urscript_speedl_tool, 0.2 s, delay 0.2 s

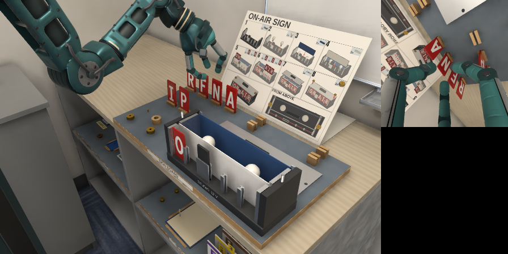R 31 376 832, 28 93 25, -91 17 38, 33, tips 0 -25 152, 21 12 153, -22 12 152. Base. Camera 555, -3 57 82, 100 6 0

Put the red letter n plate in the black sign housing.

speedl(in_tool([-0.111, 0.014, 0.095, -0.30, 0.55, 0.00]), a=5)
rq_move(198)
set_thumb([0.000, 0.000, 0.000])
set_index([0.000, 0.000, 0.000])
set_middle([0.000, 0.000, 0.000])
set_base([0.000, 0.000, 0.00])
